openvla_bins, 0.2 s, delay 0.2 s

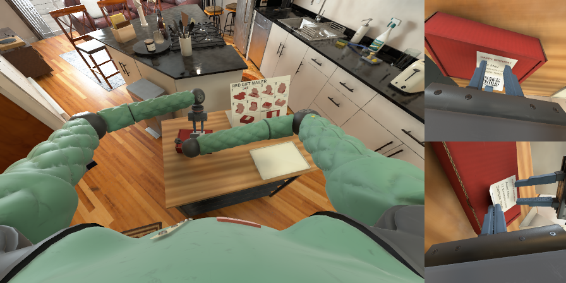R -88 2 833, 2 -12 99, 2 -99 -12, 0. L -86 -69 887, -1 87 50, 100 3 -2, 34. Base. Head -3 54. Camera 777, 0 -58 -82

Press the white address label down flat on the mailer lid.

128 128 128 128 128 128 35 128 128 128 128 128 128 78 128 128 128 128 128
